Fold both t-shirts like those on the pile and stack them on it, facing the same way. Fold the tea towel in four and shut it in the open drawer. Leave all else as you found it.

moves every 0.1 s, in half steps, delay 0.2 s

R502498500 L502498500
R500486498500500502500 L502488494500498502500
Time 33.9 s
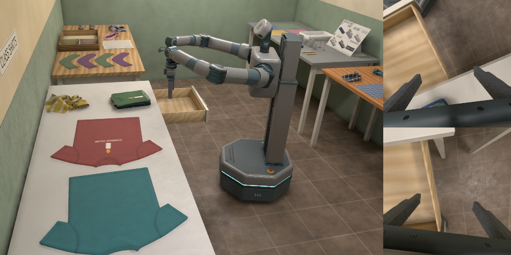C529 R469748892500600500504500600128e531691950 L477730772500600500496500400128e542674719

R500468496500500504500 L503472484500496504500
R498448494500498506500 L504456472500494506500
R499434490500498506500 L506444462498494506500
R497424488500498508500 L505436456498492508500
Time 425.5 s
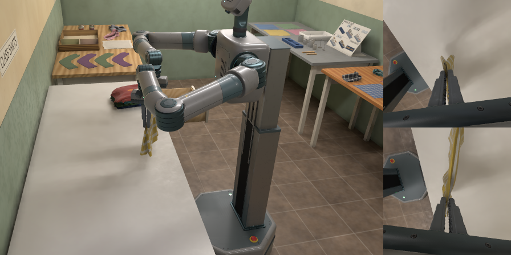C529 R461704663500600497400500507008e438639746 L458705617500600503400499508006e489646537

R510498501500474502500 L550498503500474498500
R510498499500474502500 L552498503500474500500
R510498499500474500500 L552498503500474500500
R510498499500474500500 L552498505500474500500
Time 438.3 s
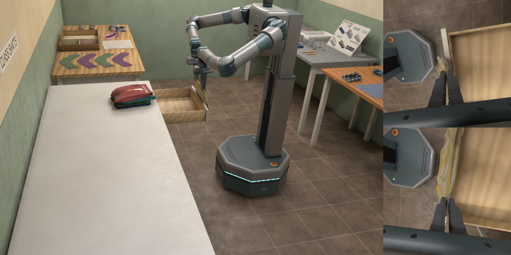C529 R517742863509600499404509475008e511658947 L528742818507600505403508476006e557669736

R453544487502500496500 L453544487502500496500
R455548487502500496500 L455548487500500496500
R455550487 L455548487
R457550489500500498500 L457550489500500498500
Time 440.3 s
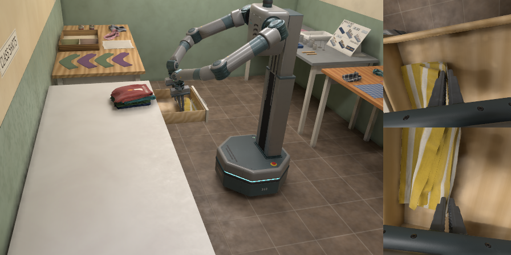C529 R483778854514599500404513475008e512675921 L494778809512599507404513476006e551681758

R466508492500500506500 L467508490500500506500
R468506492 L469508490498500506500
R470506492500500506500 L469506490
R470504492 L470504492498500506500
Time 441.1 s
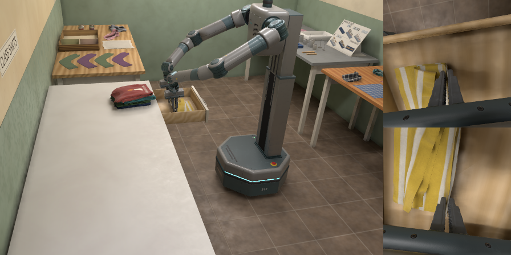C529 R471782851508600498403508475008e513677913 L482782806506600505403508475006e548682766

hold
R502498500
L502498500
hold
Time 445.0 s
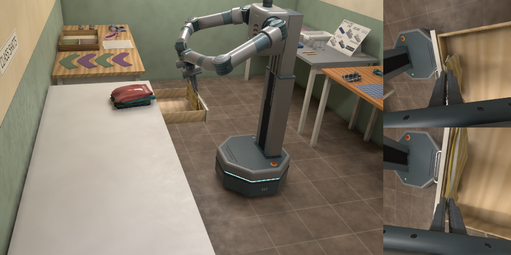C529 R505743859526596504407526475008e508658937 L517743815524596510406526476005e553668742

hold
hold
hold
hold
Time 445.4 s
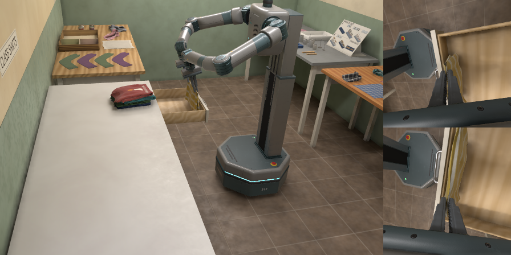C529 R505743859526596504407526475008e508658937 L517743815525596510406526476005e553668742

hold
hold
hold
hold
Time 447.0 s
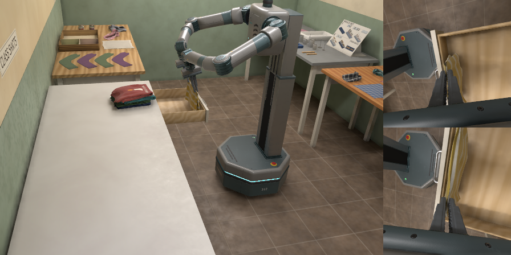C529 R505743859526596504407526475008e508658937 L517743815525596510406526476005e553668742

hold
hold
hold
hold
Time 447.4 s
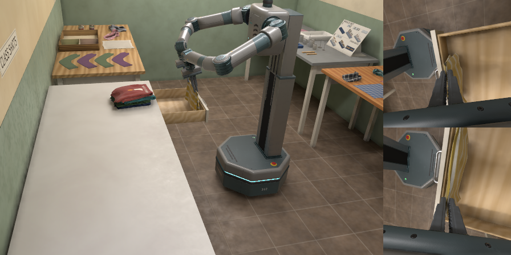C529 R505743859526596504407526475008e508658937 L517743815525596510406526476005e553668742

hold
hold
hold
hold
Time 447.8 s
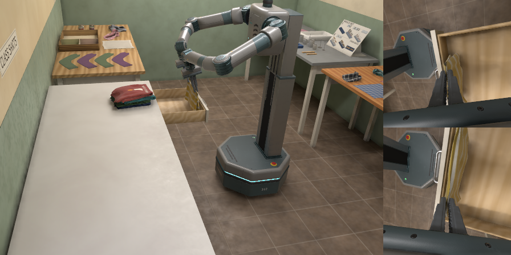C529 R505743859526596504407526475008e508658937 L517743815525596510406526476005e553668742

hold
hold
hold
R496510498 L496510498
R490522497500500498500 L490520495500500498500
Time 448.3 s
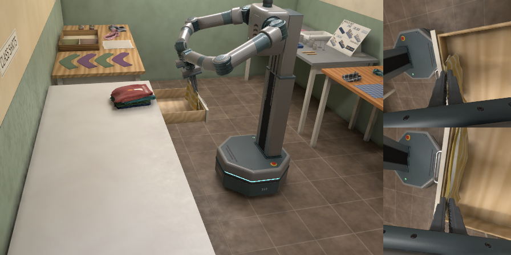C529 R505743859526596504407526475008e508658937 L517743815525596510406526476005e553668742

R484530495 L484528493
R480528495500500498500 L478528493500500498500
R476522493 L474522493
R470516492 L470516492
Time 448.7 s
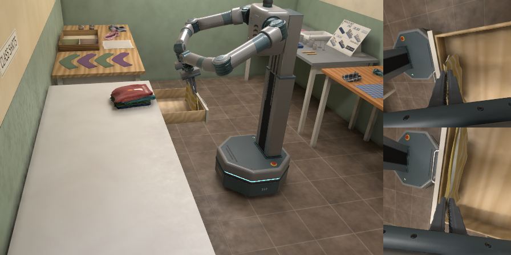C529 R503746859527596504407527476008e509660936 L515746814526596510407527476005e553669743

R467512490 L467512490
R463510490 L463510490
R459508490 L459508490
R457508489e494498466 L457508489
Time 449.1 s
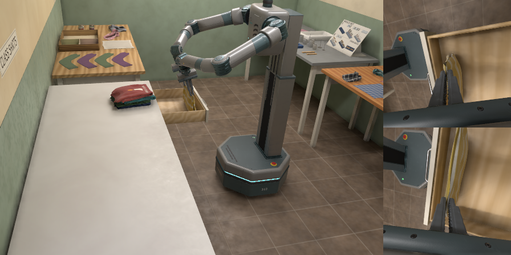C529 R498749857528596504407528475008e508662933 L510749813526596510407528477005e551670746

R457508489 L457508487
R457510489 L459510488
R461512488 L461514488
R463518490500500502500 L463518490500500502500
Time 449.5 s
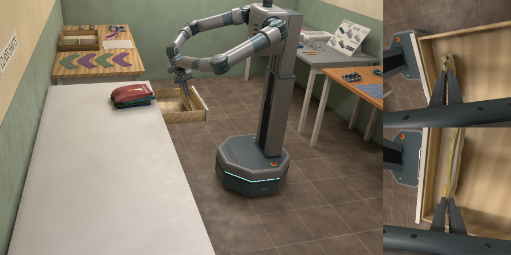C529 R491751856528596504407528476008e508662928 L502751811526596510407528477005e549670750

R465522490500500504500 L465522490500500504500
R465526490498500506500 L465526490498500506500e486502531
R466528492498500508500 L467528490498500508500
R466532492498500508500 L466530492498500508500
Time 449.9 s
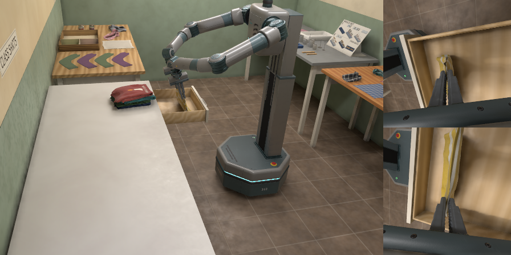C529 R484755854527596503407527476008e507663922 L495755809525596510407527477005e547671754

R468532492498500508500 L468532492498498508500
R470532492500500508500 L470532492498498508500
R472530492499500510500 L472532492498500508500
R474530493497500510500 L474530493497500510500
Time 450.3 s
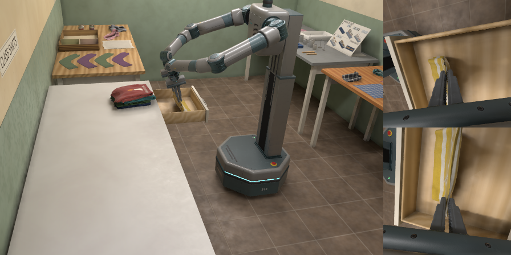C529 R479759853524597502406523475008e508666918 L490759808522597509406523476005e546671758

R476530495497500510500 L476530493497500510500
R476530495497500510500 L478530493497500512500
R478530495497500512500 L478530493497500512500
R478532493497500512500 L480530495497500512500
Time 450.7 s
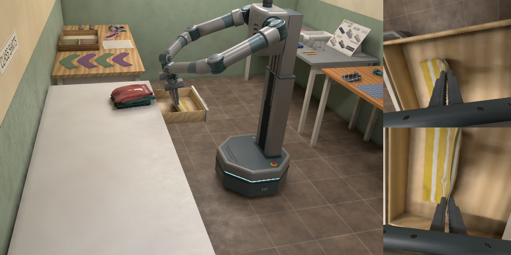C529 R474766851518598501405518475008e509668915 L485766807517598508405518476005e545673762

R480530495497500512500 L480530495497500512500
R482530495497500512500 L482530495497498512500
R484530497497500512500e505512486 L484530495497498512500
R486532495497500512500 L486532495497500510500
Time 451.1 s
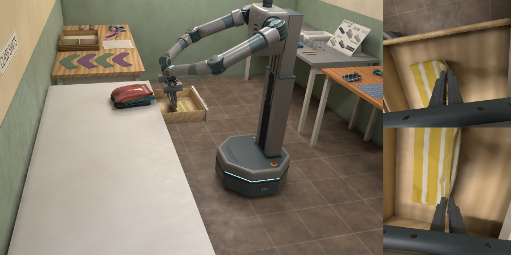C529 R470771850512599500404512475008e510671913 L481771806510599506404511476005e546676764

R488530495497500512500 L488532495497500510500
R490532497497500510500 L488532495497500510500
R490532497497500510500 L490530497497500512500
R490530497497500510500 L492528498497500510500
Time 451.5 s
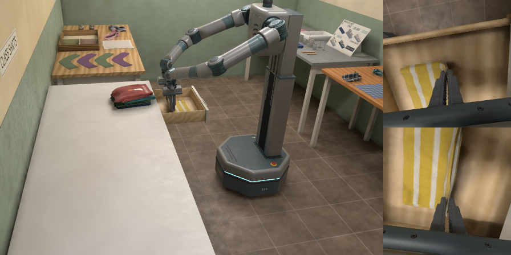C529 R467777849506600498403505475008e511673912 L478777805505600505403506475005e547678765

R496520498498500508500 L496520498498500508500
hold
L500502500
hold
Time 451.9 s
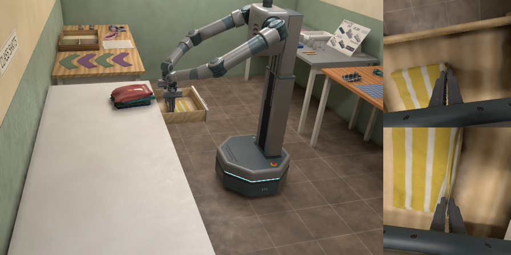C529 R465782849501600497403501475008e512676911 L477781805500600504403501476005e548681767

hold
hold
R502500500500500500506 L502500500500498500510
R500502502500500500516 L502502500500498502519
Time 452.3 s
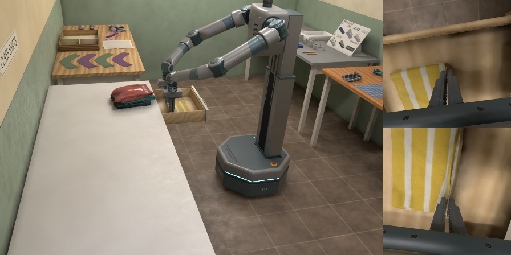C529 R465782849501600497403500475008e512676912 L477782805499600503403500476005e548681767

R498502500 L502502500
L500502500
R498500498500500502500 L498500498500500502500
R494498500500500504500 L494498498500500504500
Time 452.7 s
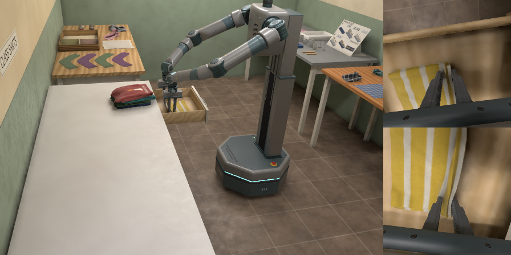C529 R465782849501600497403500475024e512677911 L476782805499600503403500475024e548682767

R486498497500502508500 L486496497500500506500
R476498495497502510500 L478496495497500510500e493494512
R470498492497500512500 L470496492497500512500e491494516
R466496492497500512500 L467496490495500512500e491494520
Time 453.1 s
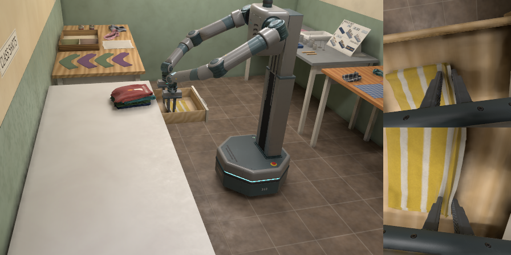C529 R463783849499600496403498475024e512677911 L475783804497600503403497475024e548682767

R467496490497500512500 L465496490497500512500e493498522
R466492492497500512500 L467494490497500512500
R476480495497500512500 L478480493497500510500
R490462495497500510500 L490464497497500510500
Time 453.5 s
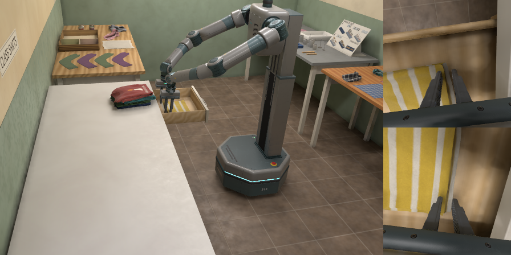C529 R458783847493600495403492476024e512677909 L470782803491600501404491475024e547681769

R508440500498500508500 L508442500498500508500
R520424505498500506500 L522424503
R531416514e481452559 L532416502500500504500
R535416520e483448559 L542416500
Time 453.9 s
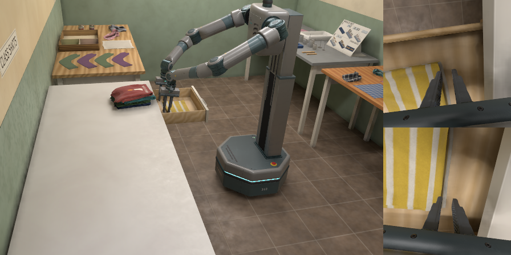C529 R456776847487599493404485476024e511674912 L467776802485599500404485475024e547678765

R541420526 L546420497500500500500
R544426529500500498500 L552424495e509460442
R548430531500500496500 L558430493500500496500
R552436535 L562436494
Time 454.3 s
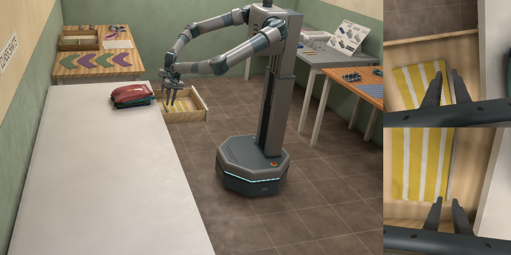C529 R461763850485599493404484476024e508666924 L474763802483599499405484475024e549672753

R556440537502500494500 L568442494502500494500
R562448540502500494500 L572446494502500492500
R566452542502500492500 L579452493503500490500
R569456548503500490500 L583456491503500490500
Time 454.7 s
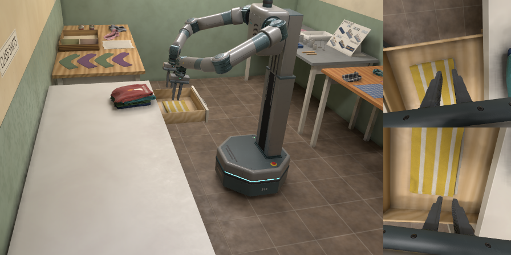C529 R470752856487599493404486476024e508659934 L484752801485599500404485475024e551666743

R573460550503500488500 L589460491503500488500
R573466550503500486500e509476547 L589466491503500488500
R556476537 L566476494
L538488496
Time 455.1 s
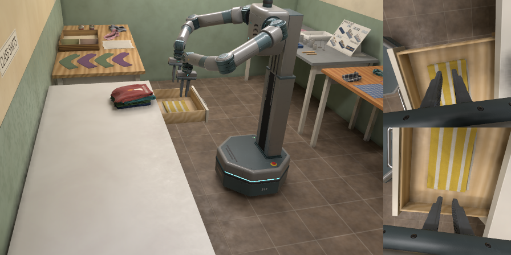C529 R479746862491599494404490476024e510655945 L495746800490599501404490475024e556664735

hold
hold
L502498500500500498500
L502498500
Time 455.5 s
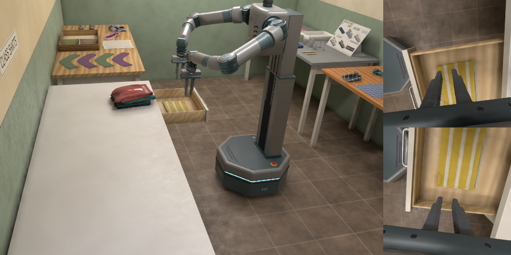C529 R486743867495600495403494476024e511653949 L504743799493600502404494474024e559662731

hold
hold
R530498498496510500497 L514496493502498500503
R558500495490520499500 L529492488502498500505
R581500493484530499500 L539488482502496500500
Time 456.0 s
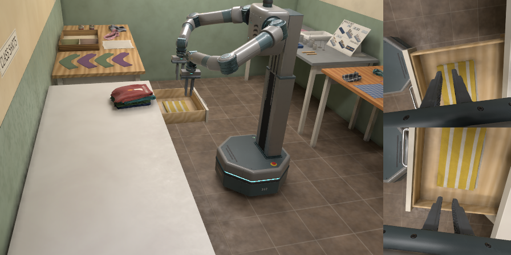C529 R486743867496600495403494476024e511653949 L504743799494600502403495475024e559662731

R587500493482532497495 L545486483502496500500e526492467
R587502493480534497500 L545488483504494500500e526492469
R583506493480534497500 L543488480504494500504
R579508491480534497500 L541488480
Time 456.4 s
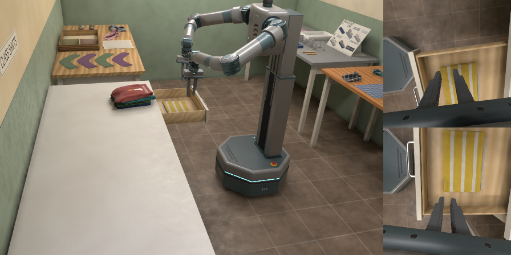C529 R497743866495599489401494490016e514656955 L509742797494600503404495473029e562662727

R577508492482534497496 L541488480502496500500
R575508492482534497500 L543488480502496500500
R570508494482534497500 L543488480504494498504
R564508494480534497500 L543488480504494498500
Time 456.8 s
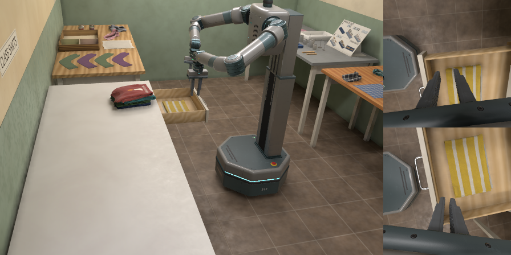C529 R510745865493598479401495510012e519662962 L515740794493600505405495470033e567661721

R562510494480532499497 L543488482504494498500
R558512493482532503500 L543488482
R557514491481532509500 L543488482502496500504
R555516487481534513500e544566509 L543488480502494500500
